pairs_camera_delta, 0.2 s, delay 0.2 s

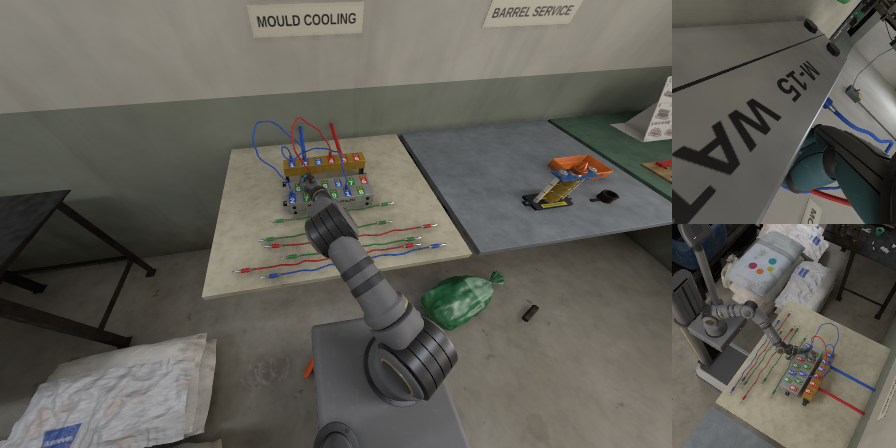R -100 -189 890, 13 -73 67, -99 -11 7, 0, tips 12 36 104, 19 47 105, 5 41 104. Base. Head -9 52. Camera 674, 0 -62 -78

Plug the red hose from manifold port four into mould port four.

position x=-1 y=+1 z=-6 rotation rx=-0.7 ry=+0.5 rz=-0.5 thumb thumb_x=+7 thumb_y=+35 thumb_z=-23 index index_x=-4 index_y=-17 index_z=-9 middle middle_x=-1 middle_y=-16 middle_z=-10 | base forward=+0 left=+0 turn_left=+0.0
